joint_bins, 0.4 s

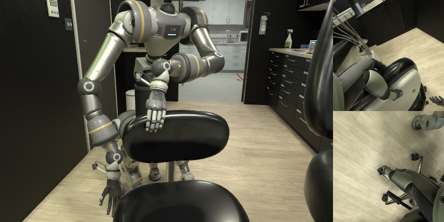R joints 31 44 -64 60 -14 -30 -45, 410 -458 412, 59 -68 -43, -18 40 -90, 22, tips 57 74 72, 26 104 95, 5 112 100, -17 105 96, -38 88 83. L joints 87 -16 -87 75 35 -67 67, 527 -320 776, -19 -15 -97, -85 52 9, 61, tips 20 -10 105, 16 -84 105, 3 -85 105, -11 -85 103, -23 -88 85. Torso joints 145. Camera 1166 -722 1062, -76 57 -30, 60 80 0

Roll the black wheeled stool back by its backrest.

128 128 128 128 128 128 128 255 119 70 149 122 132 124 127 129 123 130 131 125 131 133 125 128 128 128 128 128 128 128 146 128 127 127 129 128 128 128 128 128 128 128 128 128 128 128 128
